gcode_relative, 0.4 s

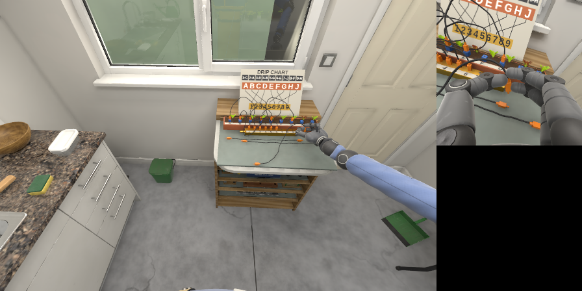R 995 -505 966, 94 10 -32, 15 -98 15, 0, tips 0 -15 158, 15 3 159, -15 13 161. Base. Camera 136 -9 1713, 68 2 -73, 2 -100 -1

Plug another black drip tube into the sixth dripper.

G91 G1 X53.5 Y57.0 Z14.6 A12.7 B-11.2 C-14.5 S0.0
